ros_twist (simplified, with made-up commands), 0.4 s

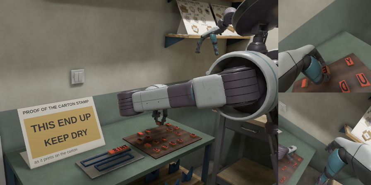R 562 -388 1368, 0 0 -100, 100 0 0, 119, tips 21 -14 152, 30 130 154, 6 130 155. L 709 -139 896, 1 0 -100, -100 -6 -1, 16, tips 22 -31 153, 24 -80 155, 9 -54 85. Base. Camera -314 978 1500, 72 -65 -26, -66 -75 4

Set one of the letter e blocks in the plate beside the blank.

right_twist: {linear: {x: 0.000, y: 0.000, z: 0.000}, angular: {x: 0.00, y: 0.00, z: 0.00}}
right_gripper: {position: 0.119}
right_thumb: {thumb_x: 0.000, thumb_y: 0.000, thumb_z: 0.000}
right_index: {index_x: 0.000, index_y: 0.000, index_z: 0.000}
right_middle: {middle_x: 0.000, middle_y: 0.000, middle_z: 0.000}
left_twist: {linear: {x: -0.041, y: 0.255, z: 0.052}, angular: {x: 0.00, y: 0.00, z: -0.03}}
left_gripper: {position: 0.001}
left_thumb: {thumb_x: 0.000, thumb_y: 0.000, thumb_z: 0.000}
left_index: {index_x: 0.000, index_y: 0.000, index_z: 0.000}
left_middle: {middle_x: 0.000, middle_y: 0.000, middle_z: -0.012}
cmd_vel: {linear: {x: 0.000, y: 0.000}, angular: {z: 0.000}}
